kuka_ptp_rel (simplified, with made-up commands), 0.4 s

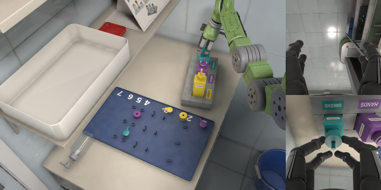R joints 54 50 26 25 155 116 -16, 500 -674 991, 25 7 -97, -26 97 0, 30, tips 18 -22 146, 18 23 146, -18 10 142, -18 -10 142. L joints 23 -17 86 41 56 -143 123, 468 359 963, 0 0 -100, 0 -100 0, 126, tips 18 74 147, 18 -74 147, -18 -74 147, -18 74 147. Torso joints 745. Base. Camera 189 321 1873, 37 -52 -77, -86 -51 -7

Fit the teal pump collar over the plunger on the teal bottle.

R: PTP_REL {A1 -0.04, A2 0.28, A3 -1.24, A4 0.02, A5 0.72, A6 -1.35, A7 0.55}
R: GRIP(15.2)
